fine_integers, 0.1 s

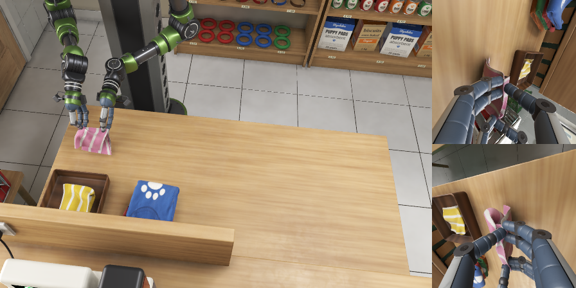R 490 -34 111, 36 13 -93, -93 1 -36, 0, tips 0 -5 141, 12 6 144, -12 7 144. L 486 58 114, 72 -4 -69, 69 13 71, 0, tips 0 8 143, 12 -9 145, -12 -9 144. Base. Camera 1303 588 1356, -55 -6 -83, -17 99 4
49031,-3354,11129,-19818,19547,-2367,0,0,-467,14128,1151,598,14427,-1151,659,14426,48587,5785,11350,16199,18177,6516,40,0,843,14272,1152,-928,14484,-1151,-885,14444,0,0,0

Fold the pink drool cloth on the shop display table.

48099,-3429,10536,-20332,19993,-1502,0,0,683,13531,1152,-485,13907,-1152,-391,13935,47683,5788,11186,16188,18175,6511,37,0,-539,13619,1151,215,13991,-1151,163,13985,4,-15,-1
